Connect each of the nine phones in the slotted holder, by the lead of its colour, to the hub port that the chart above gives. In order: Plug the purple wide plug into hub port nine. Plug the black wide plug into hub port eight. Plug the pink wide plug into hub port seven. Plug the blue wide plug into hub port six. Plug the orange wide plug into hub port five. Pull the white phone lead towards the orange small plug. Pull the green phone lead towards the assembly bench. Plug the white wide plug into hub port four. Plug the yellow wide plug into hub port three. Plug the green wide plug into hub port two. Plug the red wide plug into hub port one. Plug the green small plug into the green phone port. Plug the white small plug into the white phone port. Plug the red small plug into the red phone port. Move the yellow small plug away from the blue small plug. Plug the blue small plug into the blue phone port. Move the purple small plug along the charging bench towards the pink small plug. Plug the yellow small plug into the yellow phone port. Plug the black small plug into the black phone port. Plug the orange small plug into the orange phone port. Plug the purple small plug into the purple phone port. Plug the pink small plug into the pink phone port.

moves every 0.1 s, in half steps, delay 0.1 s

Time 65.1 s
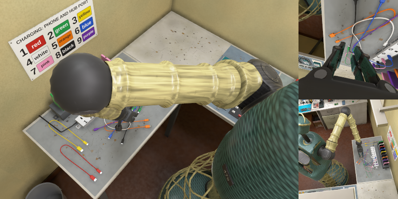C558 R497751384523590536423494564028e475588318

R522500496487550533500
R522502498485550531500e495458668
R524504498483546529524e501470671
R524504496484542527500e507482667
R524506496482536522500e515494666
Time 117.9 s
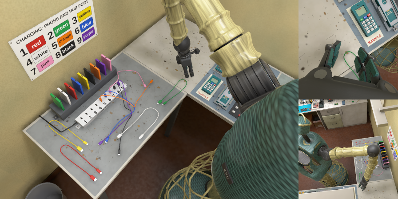C558 R576755463537593502506500400052e517587448

R449456441498492504500
R432464424495488506500
R427476417495484508500
R423484417495482510500
R423492417493480509500
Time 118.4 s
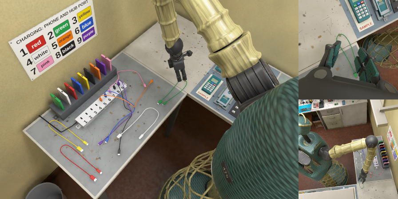C558 R558747445531595503518498402052e506576431

R421496419493480509500
R419498423493480509500
R418502427493480509500
R418504425495480512500
R421502417495480510500
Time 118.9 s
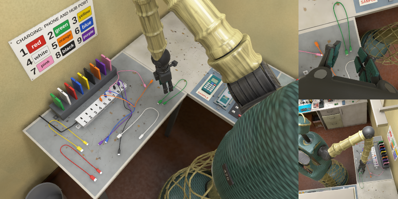C558 R536746423522597504537495407052e494573413

R421500415495482510500
R419502417495482510500
R419506421497480510500
R419510421497480510500
R417512418497480510500
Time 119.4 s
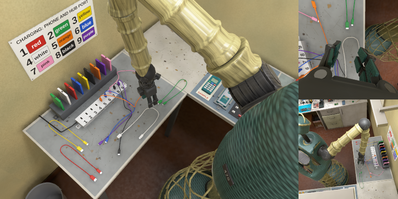C558 R514748401514599505554497416052e483572390

R419512419497480510500
R421518419497480510500
R421526421497482510500
R426540425497486506500
R434552434498490504500
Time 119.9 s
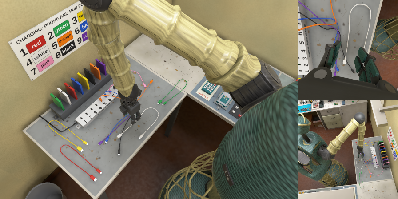C558 R493754380506600505568500426052e475577367

R450562451
R470562471
R485550487
R494532495
R500514500
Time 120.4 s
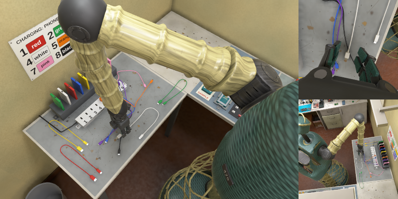C558 R485769372506600505569500428052e468591360

hold
hold
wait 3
R500500500
R500500502
hold
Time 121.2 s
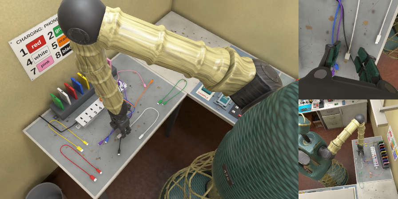C558 R485769373505600505569500428052e468592361

hold
R500500500
hold
R502500500500500500462
R506500503
R511502509
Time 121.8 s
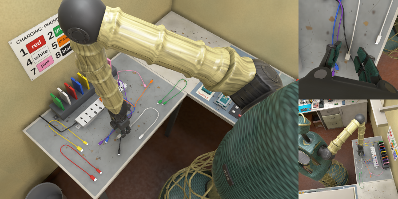C558 R486769373505600505569500428028e468592361

R517502514502498500500
R524504518502496498500
R530506523504496496500e495512508
R530508527507494495500e494518495
R530510527509492493500e491520469
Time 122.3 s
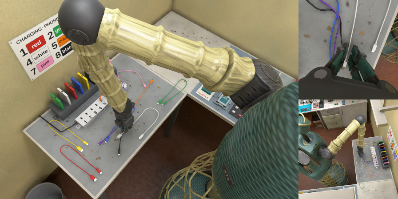C558 R492771379507599508571500430014e467595362

R524516518509492493500e489528463
R517520512507492493500e489532467
R507520507
R504514504
R502508500500500500510
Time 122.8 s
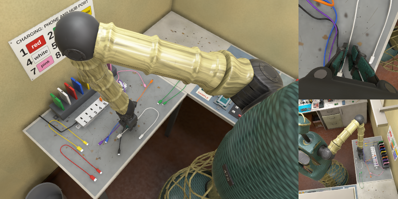C558 R496776382512599513575500434014e465602356

hold
hold
hold
R498500500
R496500498
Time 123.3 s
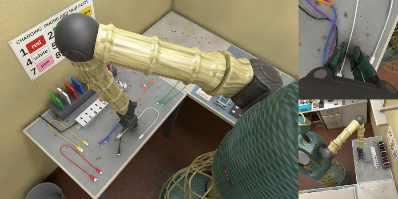C558 R496776382512599513575500434023e464602356

R493500493
R487500487
R482500480500502502500
R478500476498502504500
R476500474496502504500
